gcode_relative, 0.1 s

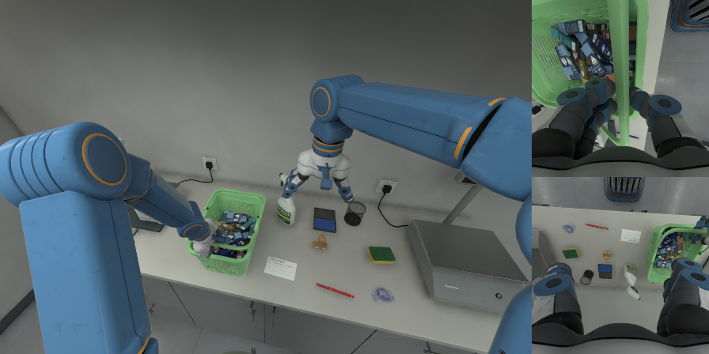R 446 -24 1433, 0 0 -100, 0 100 0, 115, tips 0 -72 116, 15 70 117, -15 70 117. L 432 284 1143, 31 0 -95, -95 0 -31, 9, tips 0 17 116, 15 -15 117, -15 -15 118. Camera 63 19 1783, 75 16 -64, 21 -98 0

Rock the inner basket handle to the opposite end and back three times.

T2 G91 G1 X5.1 Y-0.1 Z6.7 A0.0 B0.0 C0.0 S8.1
